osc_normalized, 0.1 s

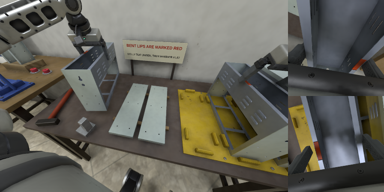R 544 -234 233, 34 7 -94, 20 -98 0, 110. L 468 441 245, 31 14 -94, -41 91 0, 100. Base. Camera 117 34 421, 68 29 -67, 40 -92 0

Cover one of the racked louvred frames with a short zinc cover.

[-0.033, 0.049, 0.063, 0.000, 0.000, 0.000, -1.00, -0.006, -0.142, 0.030, 0.000, 0.001, -0.049, -0.63, 0.000, 0.000, 0.000]
